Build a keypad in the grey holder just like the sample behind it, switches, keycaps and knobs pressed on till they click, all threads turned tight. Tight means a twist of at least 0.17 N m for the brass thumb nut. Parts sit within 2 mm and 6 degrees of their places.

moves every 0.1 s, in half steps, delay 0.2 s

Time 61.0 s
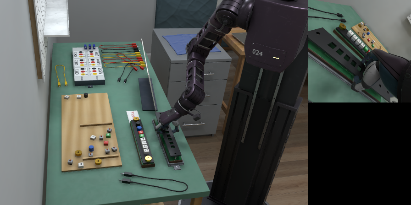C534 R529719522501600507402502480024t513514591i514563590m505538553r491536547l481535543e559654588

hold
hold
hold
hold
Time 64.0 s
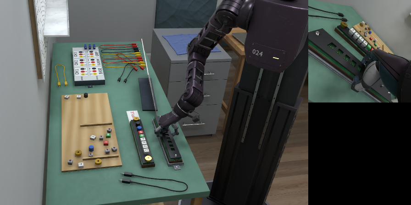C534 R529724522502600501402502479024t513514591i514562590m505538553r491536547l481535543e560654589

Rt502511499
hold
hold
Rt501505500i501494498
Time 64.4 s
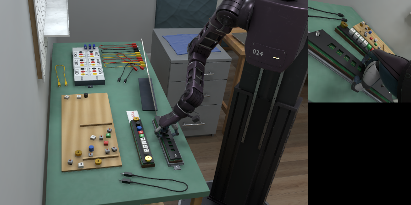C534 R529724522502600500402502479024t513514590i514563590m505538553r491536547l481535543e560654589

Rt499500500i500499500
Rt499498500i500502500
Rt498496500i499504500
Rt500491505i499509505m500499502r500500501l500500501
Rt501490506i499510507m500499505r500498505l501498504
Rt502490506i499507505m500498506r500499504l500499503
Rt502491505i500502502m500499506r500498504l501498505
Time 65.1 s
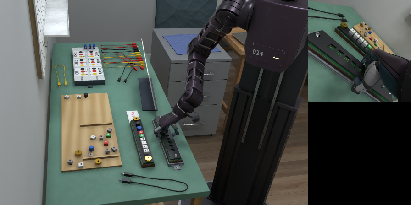C534 R528724521502600500402502479031t511510591i513569593m505538554r491536547l481535543e560654589

Rt502490505m500500504r500500504l500500503
Rt502489505m500500503
Rt500498501l500500501
Rt499504498m500500501r500500502l500500501
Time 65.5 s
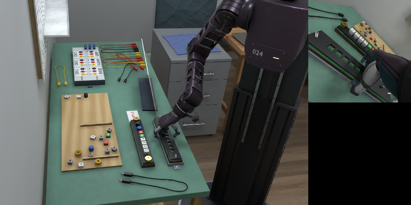C534 R528724522503600501402503479041t513502597i512574596m505536561r491534553l482533548e559654589

R503484499t499506497
R503462499
R500438500e484478518
R501424498e479474520
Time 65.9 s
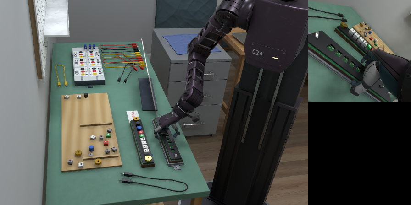C534 R529723521502600500402502479038t512504596i513574596m505536562r491534555l481533549e560654589

R501430498e489482515
R501448498e511494510
R501468498e520502504
R503486499
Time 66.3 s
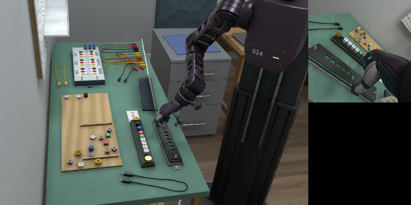C534 R528709522502600500402502479037t512505595i513574596m505536562r491534555l481534549e557650593

hold
hold
hold
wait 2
Rt501499502i500502503
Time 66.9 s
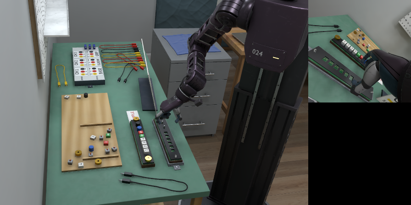C534 R528706522502600500402502479037t512505595i513574596m505536562r491534555l481534549e560650593

Rt501495506i500507506
Rt501489508i500512507
Rt502486506i500512505
Rt500490502
Rt499495500
hold
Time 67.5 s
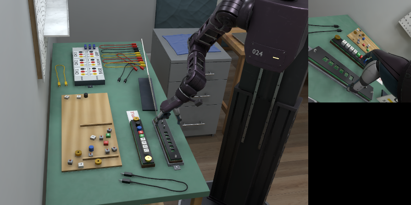C534 R528706522502600500402502479057t514492604i512588604m505536562r491534555l481534549e560650593

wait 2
R478500489t500502501i500497501l501499501
R450502479t500511501i500484501
R417502470t500512501
R396502464t500511501i500488500
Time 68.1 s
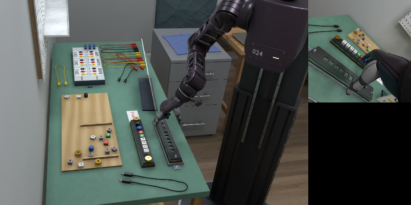C534 R527706521502600500402502479060t513490603i512588604m505536562r491534555l482533550e559651593

R385502458i500489500e423504453
R385502458i500494500e424500450
R385500460499500502500t500503498i500495500e431498448
R383500459t500507499i500496500
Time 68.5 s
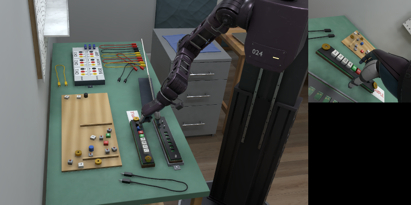C534 R508707514502600500402502479038t513503606i512571605m505536562r491534556l482533550e546652584

R385502460499498502500t500509499i500497500
R387502458t500499500
R387502460t500505500i501493499m500500499r500500499l500500499
R387502460499500504500t500504500i500499500m500500501r501500500l500500499
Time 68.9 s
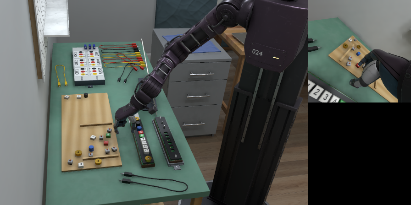C534 R484707505502600500402502479029t513509604i512564605m505536562r491534556l482533550e533652572

R385502460t500505500i500501500r501500500l500501500
R391506460t500502500i500501500m500500501r500500501l500500501
R410518466t500502500i500502500r499500500
R437530475
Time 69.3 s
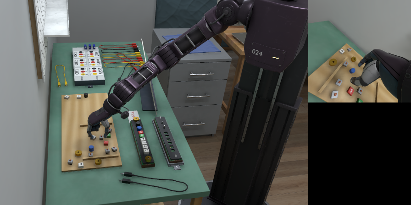C534 R460708497501600500402501478023t513513604i513562605m505536563r492534555l482533550e523651555

R468534487
R491530495
R504520499
hold
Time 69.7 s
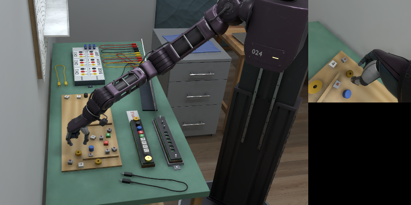C534 R445713491501600500402501478023t513515605i513564605m505536563r491534556l482533550e518648538

hold
hold
hold
hold
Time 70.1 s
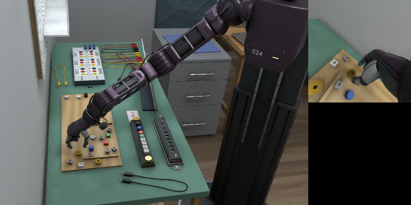C534 R445716491500600500402500478023t513515605i513564605m505536563r491534556l482533550e518648536

R502498501
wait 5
R504498501
hold
hold
hold
R504516501
R504534501502500501500
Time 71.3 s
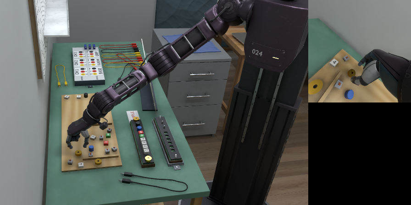C534 R445716492500600500402500478023t513515605i513564605m505536563r491534556l482533550e518648536

R504536501
R503526499
R502512501
hold
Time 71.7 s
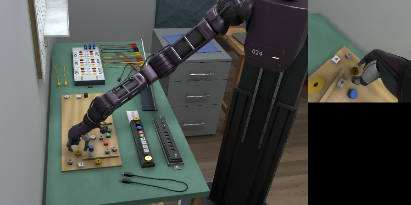C534 R446721492500600501402500478023t513515605i513564605m505536563r491534556l482533550e519648532

hold
hold
R503500499t500505500i500496500
hold
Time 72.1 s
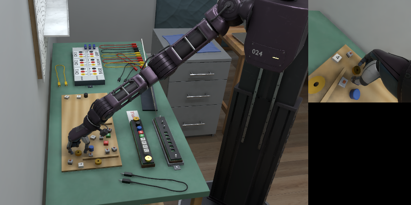C534 R446723492500600501402500478023t513515605i513564605m505536563r491534556l482533550e519648529

Rt500505500i500496500
Rt500504500i500496500
Rt500504500i500496500
Rt500504500i500496500
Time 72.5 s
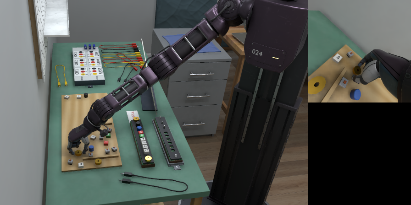C534 R446723492500600501402500478016t513520605i513560605m505536563r491534556l482533550e519647529

Rt500504500i500496500
Rt500504500i500495500
Rt500503499i500497499m500500499l500500499
Rt500509497i501491497m500500498r500500498l500500498
Rt501515495i502486495m500500497l501500498
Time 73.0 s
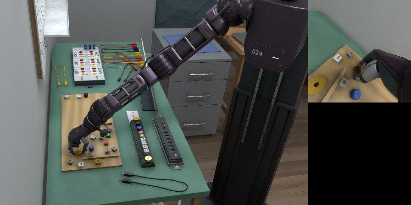C534 R446723492500600501402500478011t513523605i513556606m505536563r491534556l482533550e519647529

Rr500500497l501500498
Rm500500497l501501498
Rm500500497r500500498
Rr500500498l500500498
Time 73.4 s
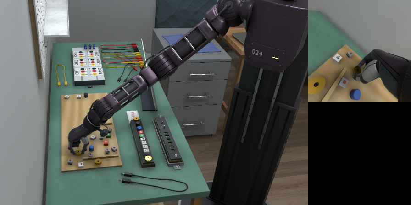C534 R446723492500600501402500478009t513524604i513555605m505536560r491534553l482533548e519647529

Rm500500497r500500498l500500498
hold
R504494499m500500497r500500498l500501498
R504486499e499488504
R502472501m500500498r500501498l500501498e497470501
